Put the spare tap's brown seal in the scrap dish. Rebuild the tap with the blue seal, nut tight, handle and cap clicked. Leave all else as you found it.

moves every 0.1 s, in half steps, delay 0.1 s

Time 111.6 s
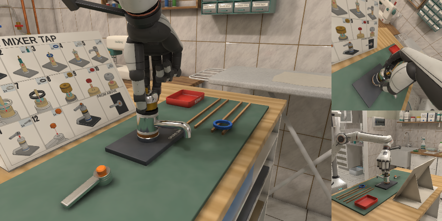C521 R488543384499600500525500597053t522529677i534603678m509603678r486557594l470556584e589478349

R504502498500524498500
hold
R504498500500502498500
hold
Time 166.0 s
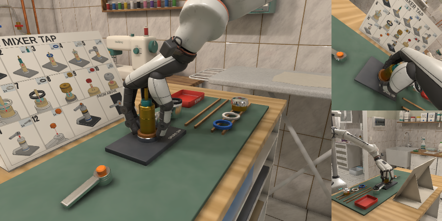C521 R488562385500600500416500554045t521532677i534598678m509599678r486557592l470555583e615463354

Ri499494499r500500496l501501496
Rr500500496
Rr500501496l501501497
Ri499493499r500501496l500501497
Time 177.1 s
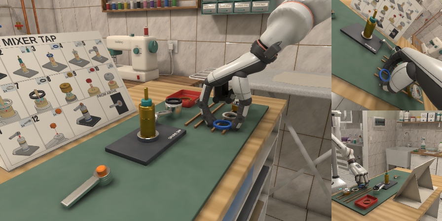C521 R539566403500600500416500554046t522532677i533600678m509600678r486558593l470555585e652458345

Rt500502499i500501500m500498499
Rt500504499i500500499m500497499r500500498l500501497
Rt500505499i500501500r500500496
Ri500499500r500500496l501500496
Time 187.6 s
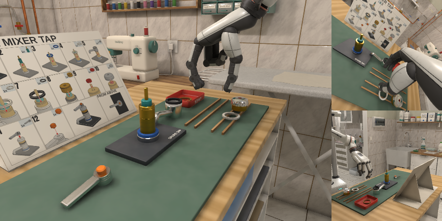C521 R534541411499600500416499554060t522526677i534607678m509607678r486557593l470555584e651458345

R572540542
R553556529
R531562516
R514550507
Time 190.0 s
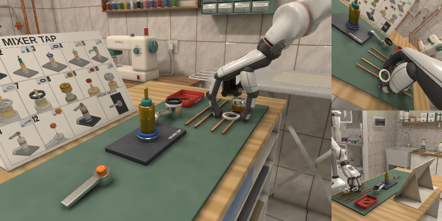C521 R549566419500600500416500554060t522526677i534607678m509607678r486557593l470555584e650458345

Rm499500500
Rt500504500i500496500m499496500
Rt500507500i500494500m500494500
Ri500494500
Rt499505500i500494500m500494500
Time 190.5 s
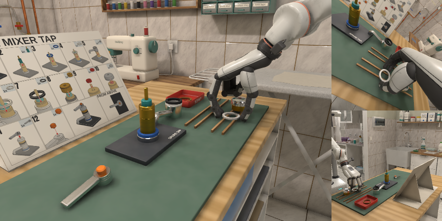C521 R549566419500600500416500554051t522531677i534602678m509603678r486557593l470555584e650458345

Rt499505500i500494500m500494500
Rt500501500i500499500m500499500
Rt501505499i499498499m500499499r500500499l500500499
Rt501510498i499497499m500497498r500500496l500500496
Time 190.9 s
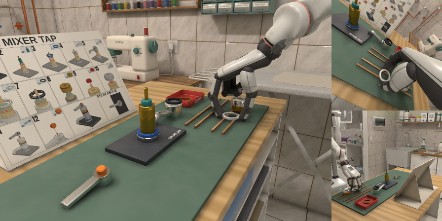C521 R549566419500600500416500554047t521531678i534599679m509600679r486557593l470555584e650458345

Rt501509498l501501496
Rt501509498i500495499m500495499r500500496l501501496
Rr500500496l501501496
Rr500500496
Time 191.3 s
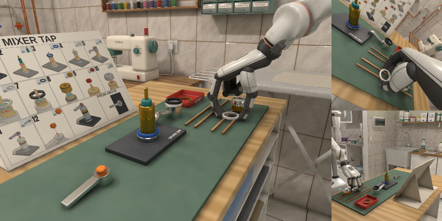C521 R549566419500600500416500554045t522533677i534599678m509600678r486557589l470556580e650458345

Ri499495499r500501496l500501497
R502496500r499501496l500501497
R502480500
R500462500r499501496l500501497
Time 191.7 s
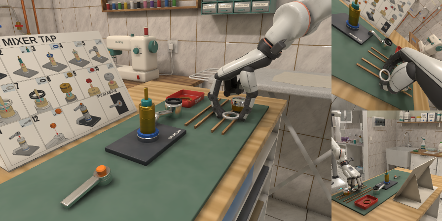C521 R549566419500600500416500554045t522533677i534599678m509600678r486558584l470558576e650458345

R498446500
R494438496
R481434489r500502499l500501499
R465440480
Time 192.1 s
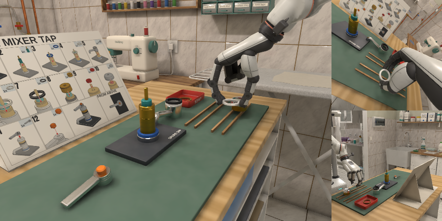C521 R547553418500600500416500555045t522533677i534599678m509600678r486558581l469558573e654458342

R444446467
R426452458r500502499
R416456452
R416456450
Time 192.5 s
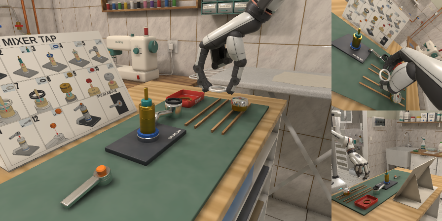C521 R534542411501600500416500555045t522533677i534599678m509600678r486561580l469559573e652458345

R418456452
R416458452
R416462452
R416462452
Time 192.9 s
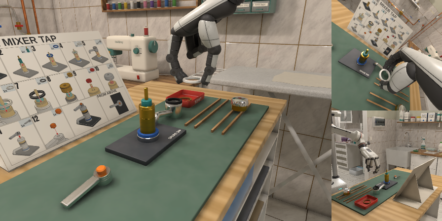C521 R515533400501600500416501555045t522533677i534599678m509600678r486561580l469559572e643458350

R414472450
R414484450
R422502454
R436518461
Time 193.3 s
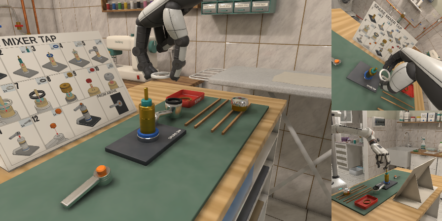C521 R495528389501600500416501555045t522533677i534599678m509600678r486561580l469559572e628459352

R463540478
R490554494
R502552500
R504540500
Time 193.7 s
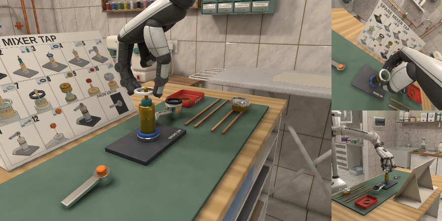C521 R488537384501600500416501554045t522533677i534599678m509600678r486561580l469559572e620462353

R504520502
R504506502
hold
hold
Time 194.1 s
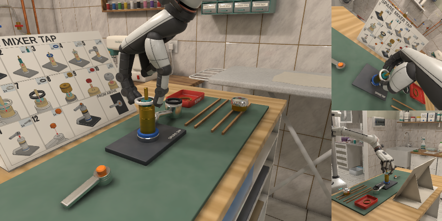C521 R488542385500600500416500554045t522533677i534599678m509600678r486561580l469559572e619462353

hold
hold
R504496500
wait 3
R504500504490500496500
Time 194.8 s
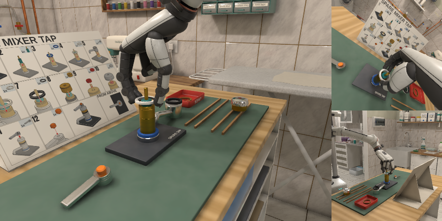C521 R488541385500600500416500554045t522533677i534599678m509600678r486561580l469559572e620462353

R502502508478500493500
R499502510476500493500
R500502506482500495500
R502502502490500498500
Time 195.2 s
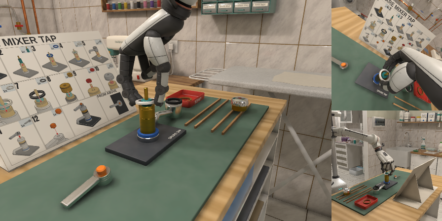C521 R488542385505599486416512554045t522533677i534599678m509600678r486561580l469559572e616463355

hold
R504500500
R504500498
R504498496
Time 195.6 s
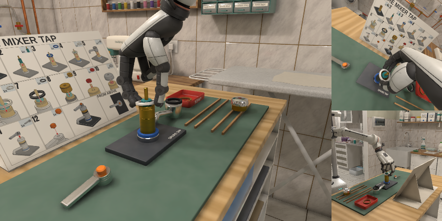C521 R488543385506598484416514553045t522533677i534599678m509600678r486561580l469559572e615464356

R504498494502500502500
R504500496508500502500
R504500496514500505500
R504502494516500507500
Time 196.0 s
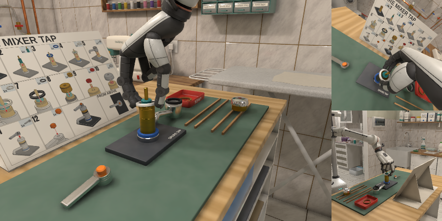C521 R489543385505599488416511554045t522533677i534599678m509600678r486561580l469559572e616463356

R504502494516500507500
R504504496514500505500
R504502498510500502500
hold
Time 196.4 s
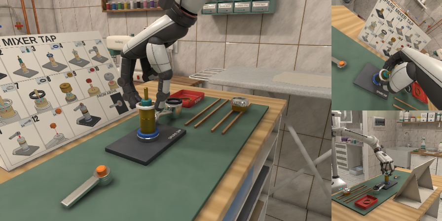C521 R489544384500600498416501555045t522533677i534599678m509600678r486561580l469559572e619462353

R502500498502498500500
R502498500
hold
hold
hold
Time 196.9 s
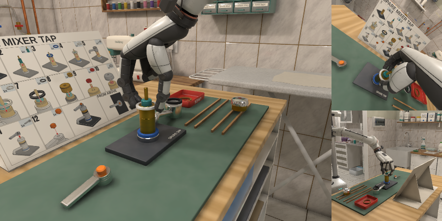C521 R489545384500600500416500554045t522533677i534599678m509600678r486561580l469559572e620462353

R502514500
R504528500
R504538502
R502540502
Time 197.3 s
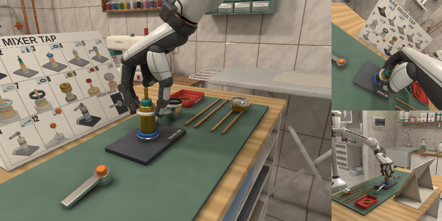C521 R489549384500600500416500554045t522533677i534599678m509600678r486561580l469559572e619462353

R502542500
R504540500
R504530500
R504522500
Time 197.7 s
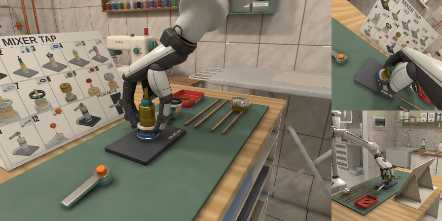C521 R489558384500600500416500554045t522533677i534599678m509600678r486561580l469559572e617463353

hold
R504502500
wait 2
Rt499506499i500497500m500496499
Rt500502500i500499500m500499500
Rt500499500i500501500m500501500
Rt500499500m500501500
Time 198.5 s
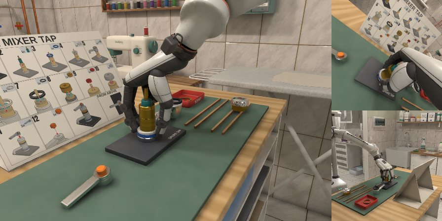C521 R489560384500600500416500554047t522532677i534601678m509601678r486561580l469559572e616463353

Rt500498500i500502500m500502500
Rt500497500i500502500m500502500
Rt500496500i500504500m500504500
Rt500497500m500503500
Rr500497504l501498503
Ri499500500r500496505l500498504
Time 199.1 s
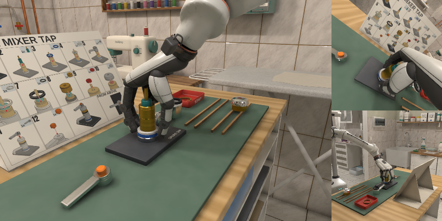C521 R489561384500600500416500554055t522528677i534605678m509605678r486561580l469559572e616463354

Rr500497509l501497508
Rr500500506l500499505
Rt499500500r500500504
Rr500500503l501500502
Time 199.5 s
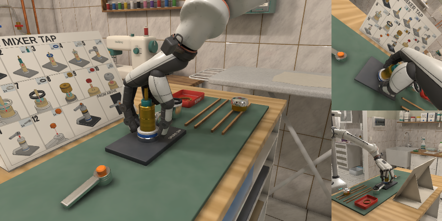C521 R489560384500600500416500554056t522528677i533605678m509605678r486558588l469556580e616463354

Rr500500503l501500502
R502494500t500498500i500502500m500502500r500500503l501500502
R502480500t500496500i500504500m500504500r500500503l500500503
R502460500
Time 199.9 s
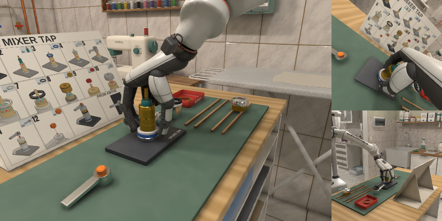C521 R489560384500600500416500554056t521528677i533605678m509606678r486558591l470556582e616463354

R502436500
R502418500l501499501
R502410500
R502410502
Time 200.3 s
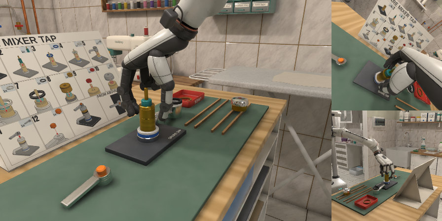C521 R489548384500600500416500554063t521524677i533609678m509609678r486558594l469556585e619462353

R505416512
R513430527
R523470555500498500500
R534516582500496500500
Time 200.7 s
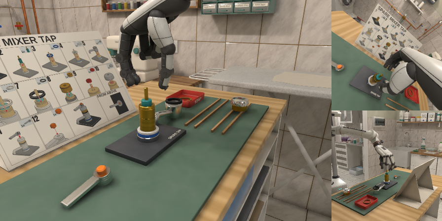C521 R490530387500600500416500554063t521524677i533609678m509609678r486558594l470555585e622461353

R537540592498494500500
R537542592
R540540590500496500500
R540542590502496500500
